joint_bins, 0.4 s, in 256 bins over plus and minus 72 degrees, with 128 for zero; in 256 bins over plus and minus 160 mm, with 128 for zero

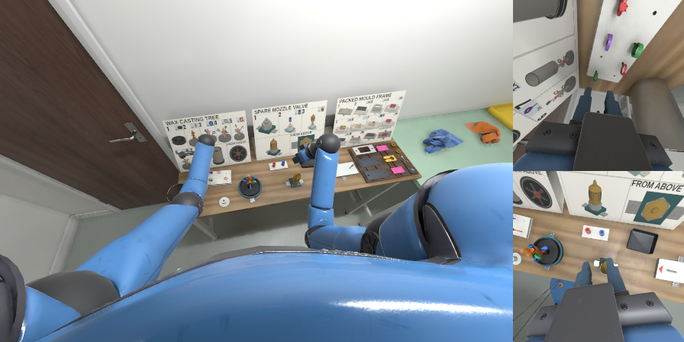R joints 16 6 118 15 -104 -30, 510 -282 218, 39 15 -91, 35 -94 0, 30. L joints -10 34 52 -28 -92 -78, 616 229 92, -2 47 -88, -100 -2 0, 27. Torso joints 815. Base. Camera 97 -12 875, 50 -9 -86, -17 -99 0

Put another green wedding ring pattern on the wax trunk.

128 128 128 128 128 128 80 130 129 120 126 138 124 73 128 128 128 128
